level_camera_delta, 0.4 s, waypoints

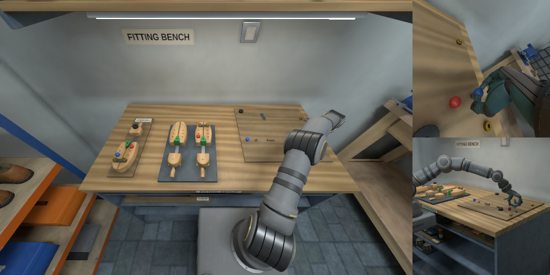R 588 579 505, 0 100 0, 80 0 60, 7, tips 14 24 91, 15 52 92, 5 36 55. Base. Head 0 49. Camera 622, 0 76 65, 100 0 0

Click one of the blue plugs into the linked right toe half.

R389468506500451500493t500506497i501493497m500501498
